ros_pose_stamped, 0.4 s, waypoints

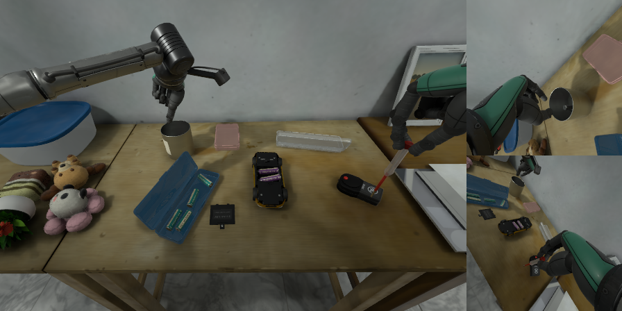R 478 -230 225, 2 -1 -100, 85 52 1, 3, tips 15 38 125, 24 56 125, 6 57 125, -10 43 56, -22 42 51. L 697 222 133, -7 36 -93, -98 -19 0, 9, tips 15 -30 124, 15 -64 125, 6 -44 74, -10 -40 66, -21 -39 60. Base. Head 5 25. Camera 222 7 419, 74 7 -67, 8 -100 -2
right_pose: {position: {x: 0.4783, y: -0.2302, z: 0.2248}, orientation: {x: 0.488, y: 0.873, z: 0.000, w: 0.010}}
right_gripper: {position: 0.0032}
right_thumb: {thumb_x: 0.0147, thumb_y: 0.0380, thumb_z: 0.1247}
right_index: {index_x: 0.0237, index_y: 0.0556, index_z: 0.1255}
right_middle: {middle_x: 0.0060, middle_y: 0.0567, middle_z: 0.1251}
right_ring: {ring_x: -0.0103, ring_y: 0.0427, ring_z: 0.0562}
right_little: {little_x: -0.0219, little_y: 0.0419, little_z: 0.0513}
left_pose: {position: {x: 0.6970, y: 0.2220, z: 0.1332}, orientation: {x: -0.759, y: 0.624, z: 0.144, w: 0.119}}
left_gripper: {position: 0.0092}
left_thumb: {thumb_x: 0.0154, thumb_y: -0.0297, thumb_z: 0.1244}
left_index: {index_x: 0.0153, index_y: -0.0640, index_z: 0.1251}
left_middle: {middle_x: 0.0065, middle_y: -0.0439, middle_z: 0.0741}
left_ring: {ring_x: -0.0102, ring_y: -0.0397, ring_z: 0.0662}
left_little: {little_x: -0.0211, little_y: -0.0395, little_z: 0.0597}
base: {forward: 0.0000, left: 0.0000, turn_left: 0.000}
head: {pan: 0.081, tilt: 0.429}

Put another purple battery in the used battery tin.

right_pose: {position: {x: 0.4786, y: -0.2302, z: 0.2246}, orientation: {x: 0.488, y: 0.873, z: -0.001, w: 0.010}}
right_gripper: {position: 0.0000}
right_thumb: {thumb_x: 0.0161, thumb_y: 0.0458, thumb_z: 0.1225}
right_index: {index_x: 0.0222, index_y: 0.0488, index_z: 0.1228}
right_middle: {middle_x: 0.0059, middle_y: 0.0545, middle_z: 0.1242}
right_ring: {ring_x: -0.0106, ring_y: 0.0422, ring_z: 0.0557}
right_little: {little_x: -0.0212, little_y: 0.0410, little_z: 0.0520}
left_pose: {position: {x: 0.6871, y: 0.2026, z: 0.1339}, orientation: {x: -0.755, y: 0.632, z: 0.134, w: 0.111}}
left_gripper: {position: 0.0099}
left_thumb: {thumb_x: 0.0154, thumb_y: -0.0287, thumb_z: 0.1244}
left_index: {index_x: 0.0153, index_y: -0.0650, index_z: 0.1251}
left_middle: {middle_x: 0.0064, middle_y: -0.0439, middle_z: 0.0743}
left_ring: {ring_x: -0.0103, ring_y: -0.0397, ring_z: 0.0661}
left_little: {little_x: -0.0210, little_y: -0.0397, little_z: 0.0596}
base: {forward: 0.0000, left: 0.0001, turn_left: 0.000}
head: {pan: 0.078, tilt: 0.429}
